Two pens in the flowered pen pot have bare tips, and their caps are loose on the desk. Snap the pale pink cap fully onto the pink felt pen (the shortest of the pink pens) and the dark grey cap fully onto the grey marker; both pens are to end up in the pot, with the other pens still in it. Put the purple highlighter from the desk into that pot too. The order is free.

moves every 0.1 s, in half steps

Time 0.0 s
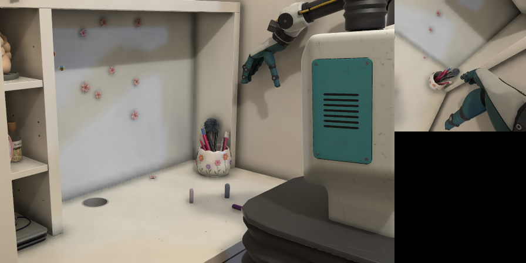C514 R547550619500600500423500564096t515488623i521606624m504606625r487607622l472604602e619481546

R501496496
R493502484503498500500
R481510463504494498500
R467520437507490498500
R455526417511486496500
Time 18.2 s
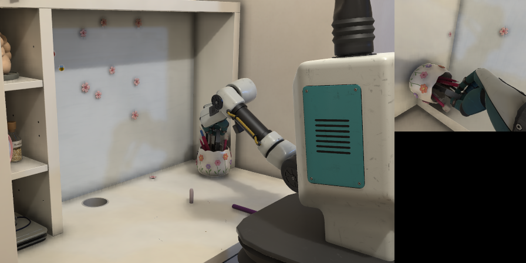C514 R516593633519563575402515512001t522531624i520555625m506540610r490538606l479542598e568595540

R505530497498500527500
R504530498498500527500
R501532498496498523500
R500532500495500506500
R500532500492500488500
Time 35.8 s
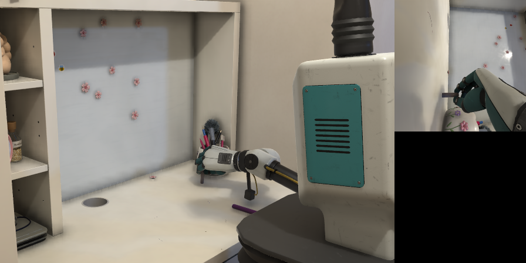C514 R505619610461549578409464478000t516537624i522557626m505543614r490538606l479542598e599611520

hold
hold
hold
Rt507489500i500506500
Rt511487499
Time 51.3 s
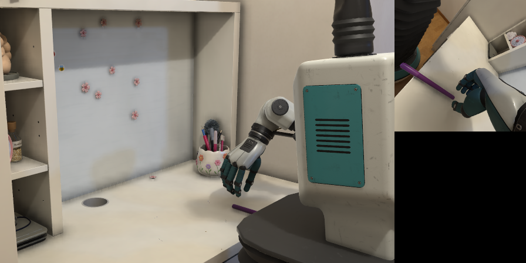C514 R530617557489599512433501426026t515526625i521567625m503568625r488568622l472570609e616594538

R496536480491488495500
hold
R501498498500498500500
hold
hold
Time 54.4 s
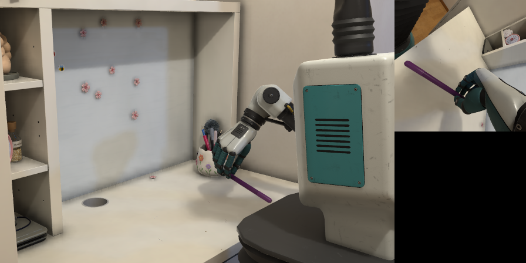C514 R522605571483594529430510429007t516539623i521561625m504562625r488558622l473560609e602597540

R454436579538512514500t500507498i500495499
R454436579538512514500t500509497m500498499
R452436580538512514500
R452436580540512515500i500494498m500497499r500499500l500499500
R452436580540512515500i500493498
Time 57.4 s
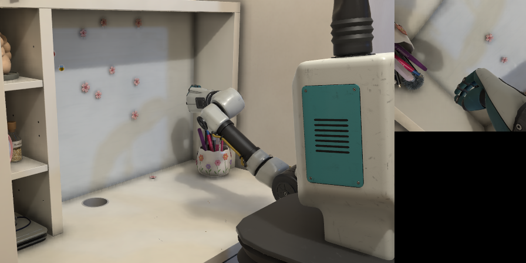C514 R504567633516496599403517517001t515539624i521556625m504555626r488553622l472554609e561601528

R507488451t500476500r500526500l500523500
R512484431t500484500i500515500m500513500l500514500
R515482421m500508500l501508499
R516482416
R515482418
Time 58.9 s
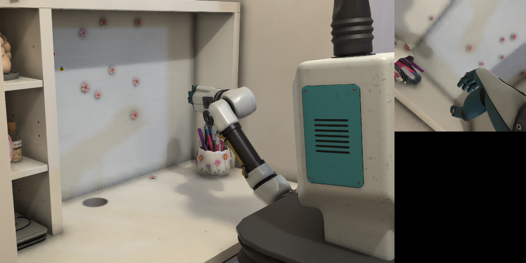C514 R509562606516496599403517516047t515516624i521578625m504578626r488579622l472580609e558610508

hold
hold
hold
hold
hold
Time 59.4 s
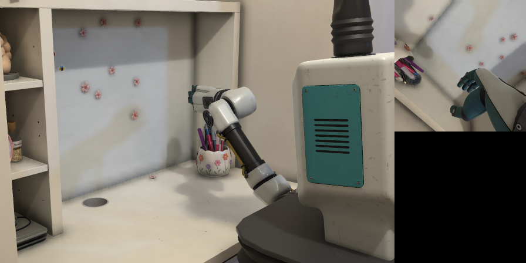C514 R509562606516496599403517516047t515516624i521578625m504578626r488579622l472580609e557610508

done
